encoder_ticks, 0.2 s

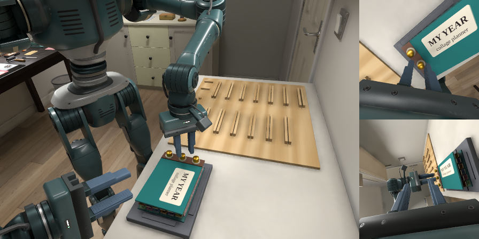R joints 82 41 -125 52 21 78 -37, 557 -209 175, 7 99 -14, 5 -14 -99, 40. L joints 83 10 -103 74 -92 75 -138, 493 4 86, 0 -1 -100, -40 -91 1, 24. Torso joints 487. Base. Camera 863 -327 521, -63 54 -56, 68 73 -6
2982,2515,630,2635,2286,2932,1626,40,2998,2157,878,2893,998,2896,477,24,487,0,0,2048

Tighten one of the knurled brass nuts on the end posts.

2982,2515,630,2636,2286,2932,1626,40,2998,2157,879,2876,1006,2895,765,24,487,0,0,2048
